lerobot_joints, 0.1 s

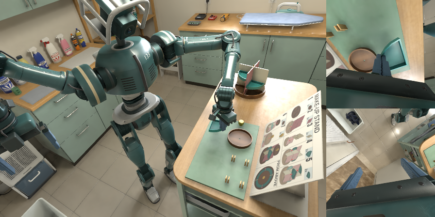R joints 13 134 -8 98 133 -92 1, 321 -467 1273, 0 0 -100, 0 100 0, 110. L joints 94 47 -113 106 -93 70 -42, 437 215 946, 0 0 -100, -98 18 0, 2. Torso joints 474. Base. Camera 822 -325 1667, -65 39 -65, 61 78 -14
{"right_j1.pos": 13.1, "right_j2.pos": 133.5, "right_j3.pos": -8.0, "right_j4.pos": 98.4, "right_j5.pos": 133.0, "right_j6.pos": -91.6, "right_j7.pos": 0.7, "right_grip.pos": 100, "left_j1.pos": 94.3, "left_j2.pos": 47.4, "left_j3.pos": -113.3, "left_j4.pos": 106.2, "left_j5.pos": -93.2, "left_j6.pos": 69.9, "left_j7.pos": -41.8, "left_grip.pos": 2, "t1.pos": 474.1, "forward.pos": 0.0, "left.pos": 0.0, "turn_left.pos": 0.0}

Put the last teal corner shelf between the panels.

{"right_j1.pos": 13.1, "right_j2.pos": 133.5, "right_j3.pos": -8.0, "right_j4.pos": 98.4, "right_j5.pos": 133.0, "right_j6.pos": -91.6, "right_j7.pos": 0.7, "right_grip.pos": 100, "left_j1.pos": 99.1, "left_j2.pos": 54.0, "left_j3.pos": -112.3, "left_j4.pos": 108.3, "left_j5.pos": -89.5, "left_j6.pos": 74.4, "left_j7.pos": -41.4, "left_grip.pos": 0, "t1.pos": 474.1, "forward.pos": 0.0, "left.pos": 0.0, "turn_left.pos": 0.0}
